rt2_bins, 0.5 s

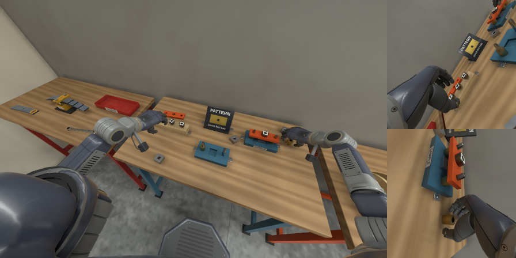R 645 -413 24, 36 -27 -89, 59 80 0, 46, tips 15 17 124, 21 77 126, 4 78 126, -12 78 122, -28 80 109. L 477 268 157, 42 5 -91, -79 51 -34, 41, tips 15 -19 124, 21 -75 125, 4 -75 125, -13 -75 121, -28 -78 109. Base. Camera 110 17 619, 64 15 -75, 23 -97 0

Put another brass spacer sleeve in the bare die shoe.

0 128 128 128 128 128 128 201 128 139 128 128 117 128 128 117 128 128 118 128 128 118 128 128 128 128 128 128 128 145 128 128 128 128 128 128 128 128 128 128 128 128 128 128 128 128 128 128
